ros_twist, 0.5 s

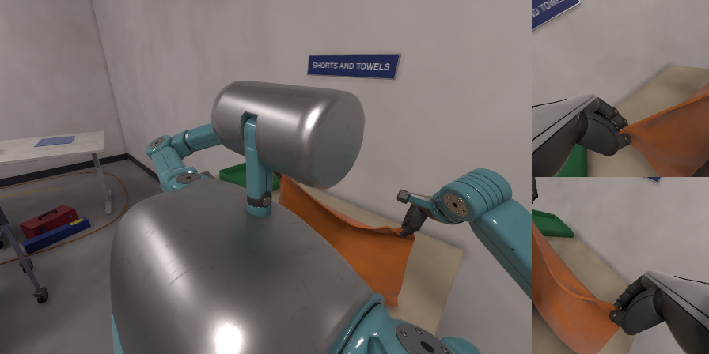R 457 -111 1078, 0 23 -97, 94 34 8, 0, tips 18 43 122, 19 59 125, 3 56 124. L 436 305 1087, 7 -20 -98, -100 0 -7, 0, tips 16 -42 123, 25 -54 125, 5 -51 124. Base. Camera -110 -242 1438, 60 68 -42, 76 -65 2

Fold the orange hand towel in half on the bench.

right_twist: {linear: {x: 0.069, y: 0.004, z: -0.057}, angular: {x: -0.04, y: 0.10, z: 0.00}}
right_gripper: {position: 0.000}
right_thumb: {thumb_x: 0.000, thumb_y: 0.000, thumb_z: 0.000}
right_index: {index_x: 0.000, index_y: 0.000, index_z: 0.000}
right_middle: {middle_x: 0.000, middle_y: 0.000, middle_z: 0.000}
left_twist: {linear: {x: 0.070, y: 0.004, z: -0.058}, angular: {x: 0.00, y: 0.10, z: 0.00}}
left_gripper: {position: 0.000}
left_thumb: {thumb_x: 0.000, thumb_y: 0.000, thumb_z: 0.000}
left_index: {index_x: 0.000, index_y: 0.000, index_z: 0.000}
left_middle: {middle_x: 0.000, middle_y: 0.000, middle_z: 0.000}
cmd_vel: {linear: {x: 0.000, y: 0.000}, angular: {z: 0.000}}
